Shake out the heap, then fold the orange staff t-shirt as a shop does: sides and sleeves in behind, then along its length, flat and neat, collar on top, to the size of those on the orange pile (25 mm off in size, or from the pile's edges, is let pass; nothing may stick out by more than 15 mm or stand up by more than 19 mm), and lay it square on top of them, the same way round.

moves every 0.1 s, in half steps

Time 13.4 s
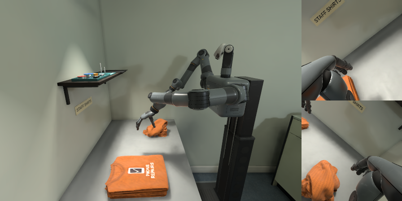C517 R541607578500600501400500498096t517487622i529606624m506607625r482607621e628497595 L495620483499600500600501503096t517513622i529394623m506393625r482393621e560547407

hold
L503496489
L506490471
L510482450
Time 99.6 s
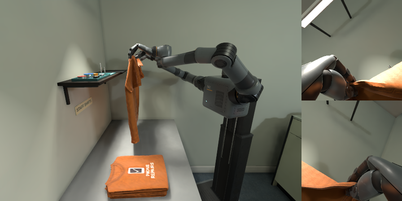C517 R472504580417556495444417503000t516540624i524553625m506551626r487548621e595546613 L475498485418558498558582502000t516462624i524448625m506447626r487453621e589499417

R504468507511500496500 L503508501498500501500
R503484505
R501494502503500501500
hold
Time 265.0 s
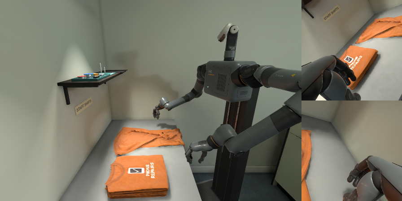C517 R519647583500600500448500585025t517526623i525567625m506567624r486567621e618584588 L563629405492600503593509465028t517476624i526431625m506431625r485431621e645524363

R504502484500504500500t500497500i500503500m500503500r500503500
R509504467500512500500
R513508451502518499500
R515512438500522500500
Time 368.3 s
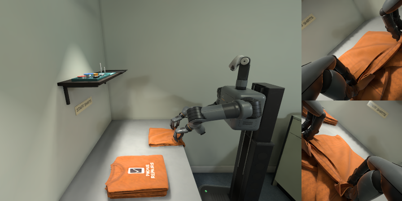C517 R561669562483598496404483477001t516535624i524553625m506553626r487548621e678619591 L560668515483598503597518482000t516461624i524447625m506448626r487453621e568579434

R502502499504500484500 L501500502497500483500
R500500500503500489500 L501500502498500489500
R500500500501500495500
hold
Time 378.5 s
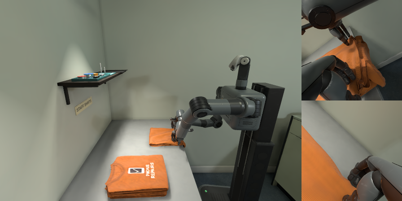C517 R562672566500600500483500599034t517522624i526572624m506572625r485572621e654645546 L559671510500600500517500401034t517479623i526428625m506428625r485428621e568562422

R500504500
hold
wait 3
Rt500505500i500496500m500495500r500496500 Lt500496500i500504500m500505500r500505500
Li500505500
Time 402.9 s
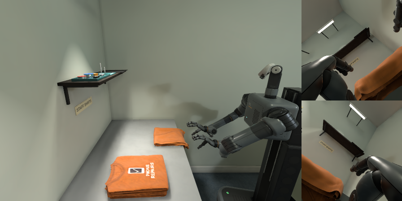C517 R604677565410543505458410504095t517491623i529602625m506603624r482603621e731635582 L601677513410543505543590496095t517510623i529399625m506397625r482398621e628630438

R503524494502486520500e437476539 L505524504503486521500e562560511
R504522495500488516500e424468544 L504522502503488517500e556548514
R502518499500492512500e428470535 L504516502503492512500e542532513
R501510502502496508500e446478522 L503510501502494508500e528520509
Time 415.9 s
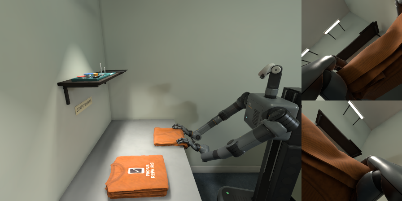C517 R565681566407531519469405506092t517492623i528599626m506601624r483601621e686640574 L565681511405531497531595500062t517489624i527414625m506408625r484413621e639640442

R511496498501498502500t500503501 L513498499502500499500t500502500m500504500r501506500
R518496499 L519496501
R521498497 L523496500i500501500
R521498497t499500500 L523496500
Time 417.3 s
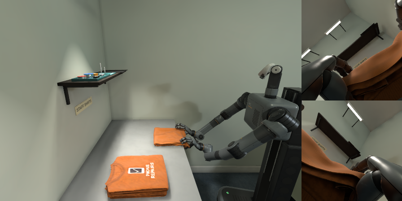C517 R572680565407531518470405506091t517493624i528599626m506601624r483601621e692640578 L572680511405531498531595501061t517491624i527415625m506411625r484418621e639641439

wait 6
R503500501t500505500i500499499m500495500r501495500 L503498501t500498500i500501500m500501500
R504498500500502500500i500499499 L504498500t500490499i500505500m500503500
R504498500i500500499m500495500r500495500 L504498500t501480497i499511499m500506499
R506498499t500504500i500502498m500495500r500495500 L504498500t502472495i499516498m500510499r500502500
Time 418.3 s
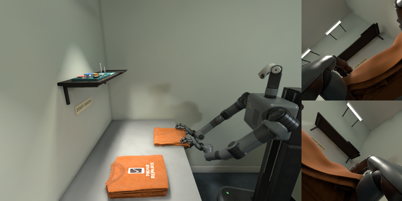C517 R572679565407531519470405506081t517498624i528594627m506596624r483596621e693640578 L572679511405531498531595501048t517482623i527420625m506414625r484418621e639641439

R507500500t500504500m500495500r501494500 L504498500t502475494i499516497m500511498r501506500
R507500500t500504500m500495500r501495500 L504498500t501480495i499514498m500512499r501509500
R506498499t500504500i501507499m500495500r500495500 L507494500t501480494i499511498m500510499r501509500
R506496499t500504500m500495500r500495500 L507492500t501479493i499509498m500508499r501508500
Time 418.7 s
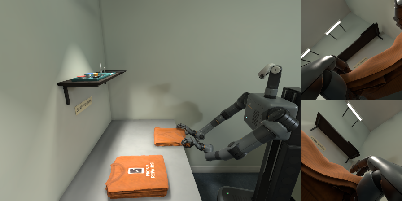C517 R574680565407531519470405506076t517502624i528599625m506590624r484590621e694640578 L573680511405531498531595501025t518472623i525434623m506428623r485427621e639641438

R506496499t500504500m500495500r500495500 L509492499t502477493i499510498m500506500r501507500
R506496499t500504500m500495500r500495500 L512492500t502476492i499511498m500505500r501506500
R506496499t500504500m500495500r500495500 L512492500t502475492m500505500
R506498499t500504500m500495500r500495500 Li499511497m500505499r500505500
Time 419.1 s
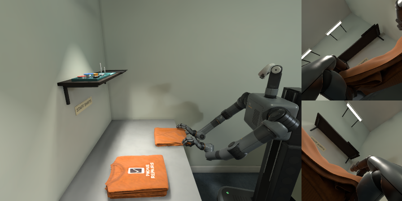C517 R575679565407531519470405506071t517506624i529603625m506584624r484584621e695640579 L575678511405531498530595501006t518458619i525437623m506434623r486434621e639641438

R503502501t500504500m500495500r500495500 L502502499t501488495m500505499
R503500501m500495500r500495500 L503502501t501487495i499513496m500505499r500504500
Rt500503500m500495500r500495500 L504500500i499513496m500505499r500503500e493496500
Rt500503500m500495500r500495500 Lt502486494i499514496
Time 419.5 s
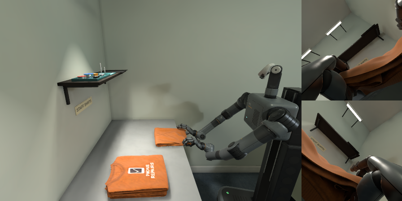C517 R575679565407531519470405506064t517510624i529603625m506578625r485578621e696640579 L575678511405531498531595501005t518458620i525437624m506436623r486439621e639641438

R503500501t500503500m500495500r500495500 Lt502485494m500505499r500502500
Rt500503500m500495500r500495500 Li499515496m500505499r500502500
Rt500503500m500495500r500495500 Li499515495m500506498
Rt500503500m500495500r500495500 L502500499t502484493i499516495r500502500
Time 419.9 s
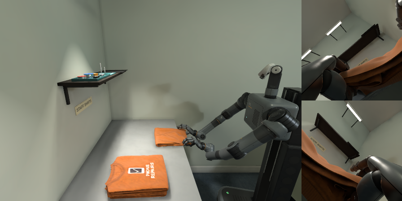C517 R576679565407531519470405506058t517513624i529603625m506572625r485572621e696640579 L575678511405531498531595501004t518458621i525438624m506437624r486441621e638641438

Rt499503500m500495500r500495500 Lt502483493m500506498
Rt499504500m500495500r500495500 L500502500
Rm500495500r500495500 Li499516494m500506498r500501500
Rt500504500m500495500r500495500 Lt502482492i499517494m500507498r500501500
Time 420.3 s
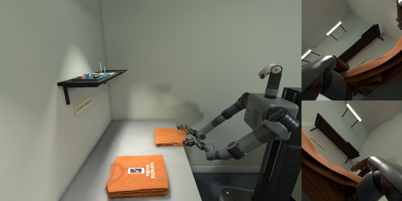C517 R576679565407531519470405506051t516517624i529603625m506566625r486566621e696640579 L575678511405531498531595501004t518458621i525438625m506437624r486442621e638641438

Rt500504500m500495500r500495500
Rt500504500m500495500r500495500 Lr500501500
Rt500504500m500494500r500495500
Rt500504500m500494500r500495500
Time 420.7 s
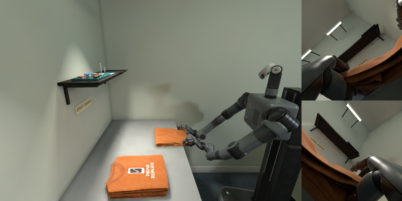C517 R576679565407531519470405506045t517521624i529603625m506561625r486560621e696640579 L575678511405531498531595501004t518458621i525438625m506438624r487444621e638641438

Rt500504500m500494500r500495500 L500500500499500498500
Rt500505500m500494499r500495500
Rt500505500m500493499r500495500
Rt500505500m500493499r500495500 L500502500m500507497
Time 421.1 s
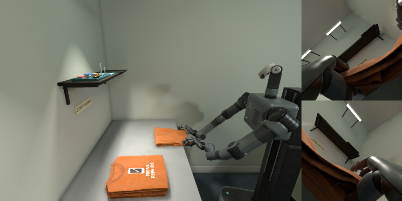C517 R576679565407531519470405506037t517526624i529603625m506555625r487554621e696640579 L575678511405531497531595501004t518458621i525438625m506438624r487444621e638641437

Rt500505500m500494499r500495500
Rt500505500m500493499r500495500
Rt500506500m500497499
Rt500506499
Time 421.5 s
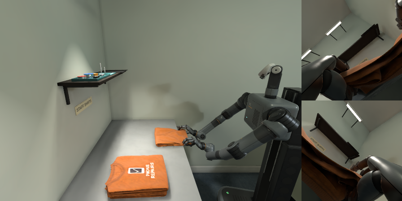C517 R576679565407530519470405506032t516530624i529603625m506553627r487548621e696640579 L575678511405531497531595501004t518458621i525438625m506438624r487444621e638641437

Rt500507499
Rt500507499
hold
Rt501505500
Rt501505498i500498500m500494497r499510501
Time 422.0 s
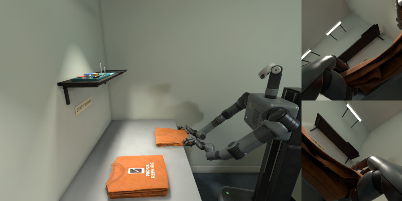C517 R576679565407531519470405506028t516534624i529603625m506555627r487547621e696640579 L575678511405531497531595501004t518458621i525438625m506438624r487444621e638641437

Rt502515494i499491502m500490495r498523500
Rt503525490i499485503m500487494
Rt503527488i499485502m500486493
Rt503525489
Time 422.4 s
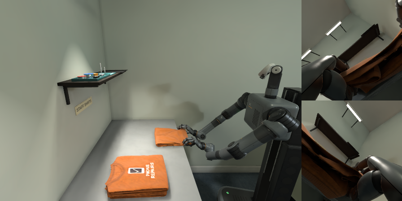C517 R576679565407530519470405506015t517541622i527589627m506556627r485569621e696640579 L576678511405531497531595501004t518458621i525438625m506438624r487444621e638641437

Ri500496501
Rt502519491
hold
hold
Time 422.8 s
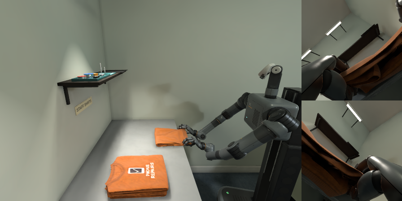C517 R576679565407531519470405506011t518544621i527585628m506557627r485570621e696640579 L575678511405531497531595501004t518458621i525438625m506438624r487444621e638641437

Ri500499500
Rt501514493i500501499m500485493
Rt500507497i501507499m500487494
Rt499503499i501510498m500488495
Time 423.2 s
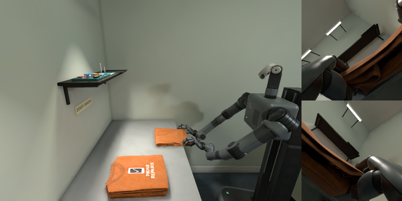C517 R576679565407531519470405506010t519545621i527586628m506557628r485570621e696640579 L575678511405531497531595501004t518458621i525438625m506438624r487444621e638641437

Ri501508499
hold
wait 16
Ri501505499
Ri499492501
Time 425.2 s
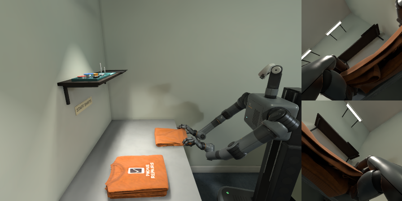C517 R576679565407531519470405506016t519544621i528597626m506556628r485570621e696640579 L575678511405531497531595501004t518458621i525438625m506438624r487444621e638641437

Ri499488502
hold
Ri499488501
Ri499488501
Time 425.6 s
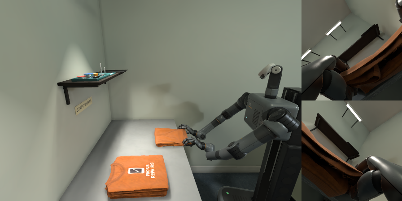C517 R576679565407531519470405506008t519544621i527581629m506556628r485570621e696640579 L575678511405531497531595501004t518458621i525438625m506438624r487444621e638641437

Ri499488500
Ri499488500
hold
Ri499494499
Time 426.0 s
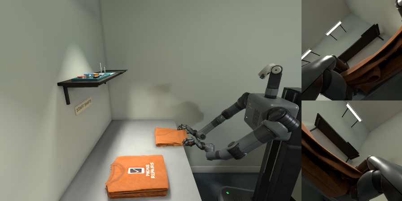C517 R576679565407531519470405506004t519544621i526571629m506556628r485570621e696640579 L575678511405531497531595501004t518458621i525438625m506438624r487444621e638641437

Ri499493499
Ri499492499
Ri499490498
hold
hold
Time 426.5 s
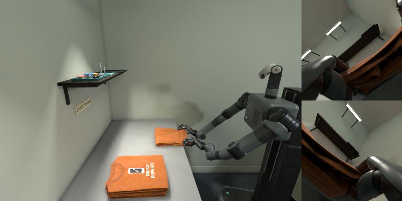C517 R576678565407530519470405506002t519543621i525567628m506556628r485570621e696640579 L575678511405531497531595501004t518458621i525438625m506438624r487444621e638641437

Ri499490498
hold
Ri499490498
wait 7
R503498501499500498500 L500496500
R504492500 L503492501
R504488500 L504488500
R506484499 L504486500i499517494
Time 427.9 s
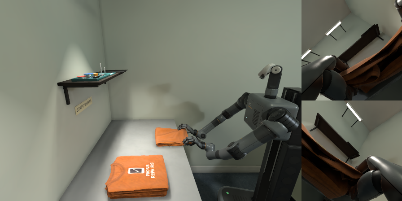C517 R577677565407531519469405506002t519542622i525565628m506556628r485570621e698639580 L576677511405531498531595501004t518458621i525438625m506438624r487444621e637640436

R507486500 L504486500
R505488501 L504488500
R503492501 L502492499t502481492r500501500
R502494499 L500496500
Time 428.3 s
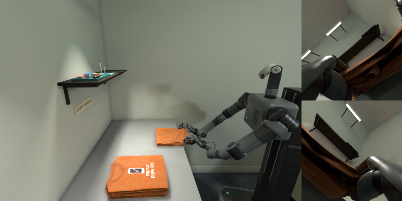C517 R578675565407531519469405506002t519542622i525565628m506555628r485570621e699638582 L577674511405531498531595501003t518458621i525438625m506438624r487444621e636640435

L500498500498500501500
Li499518494
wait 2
Lm500507497
Lt502480491
Lr500501500
hold
Rt498497501i499486497m500492497r500495500
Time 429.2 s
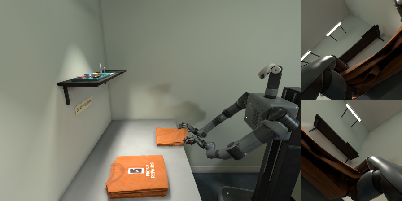C517 R578675565407531519469405506002t519542622i525565628m506555628r485570621e699638582 L577674511405531497531595500003t518458621i525439625m506439624r487445621e636639435

Rt499501500i499484496m500491496r501490500
Rt499507497i499482494m500490495r501485500
Rt500512496i499486495r502483500 Lm500508497
Rr501486500
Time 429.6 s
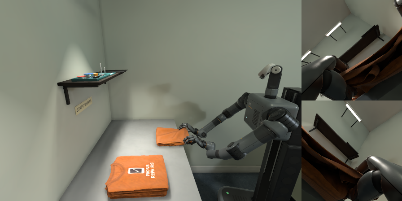C517 R578674565407531519469405506002t518537623i524557626m506553627r487556622e699638582 L577674511405531497531595500003t518458621i525439625m506439624r487446621e636639435

Rm500492496
hold
Li498518493
R500492500499500498500 L500492500501500497500
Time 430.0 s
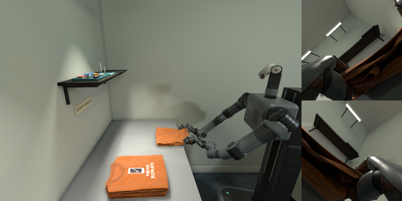C517 R578675565407531519469405506002t518537623i524557626m506553627r487547621e699638582 L577674511405531497531595500003t518458621i525439625m506439624r487446621e636639435

R498482501500500496500 L499482498
R498472501501498495500 L496472498501500495500
R497464499502498492500 L497464499499500491500
R496460500499500491500 L497460499499500491500
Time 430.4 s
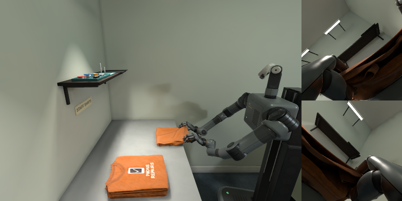C517 R577669565408536519465407506002t518537623i524557626m506553627r487547621e702636585 L576669511407536497536593501003t518458621i525439625m506439624r487446621e634638431

R496460500499500491500 L497460499502500492500
R498464501502500492500 L497464499502500492500
R498466501500500493500 L496466498500500493500
R497472499500500496500 L499472498499500494500
